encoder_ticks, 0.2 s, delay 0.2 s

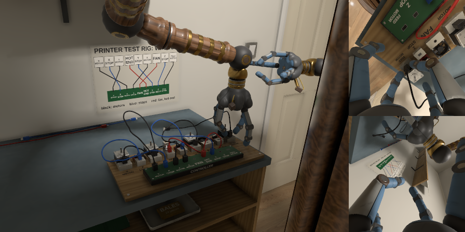R joints 96 51 -91 84 141 -81 -95, 582 -430 253, 33 94 0, 0 0 100, 24, tips 0 -21 178, 146 0 157, 0 22 179, -145 0 159. L joints -3 72 -107 91 68 -74 10, 493 -218 42, 4 -1 -100, 1 100 0, 30, tips 0 24 179, 89 0 180, 1 -25 179, -86 0 179. Torso joints 484. Base. Camera -176 386 451, 82 -44 -37, -47 -88 1
3135,2626,1017,3000,3657,1128,972,24,0,-21,178,146,0,157,0,22,179,-145,0,159,2017,2872,830,3085,2827,1205,2157,30,0,24,179,89,0,180,1,-25,179,-86,0,179,484,0,0,2048

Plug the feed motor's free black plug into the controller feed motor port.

3136,2626,1017,3001,3657,1129,973,24,0,-22,178,146,0,157,0,22,179,-146,0,158,2030,2913,863,3123,2882,1169,2155,30,0,24,179,84,0,179,1,-25,179,-84,0,179,483,0,0,2048
